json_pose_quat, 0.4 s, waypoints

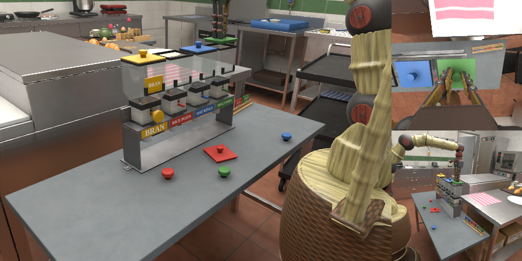R 653 -110 403, -1 0 -100, 6 -100 0, 24. Base. Camera -149 815 566, 64 -64 -43, -70 -72 3
{"arm": {"position": [0.653, -0.110, 0.403], "rotation": [0.002, 0.999, 0.032, -0.004], "gripper": 0.024}, "base": [0.000, 0.000, 0.000]}

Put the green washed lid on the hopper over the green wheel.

{"arm": {"position": [0.648, -0.105, 0.401], "rotation": [0.010, 0.999, 0.032, 0.015], "gripper": 0.020}}
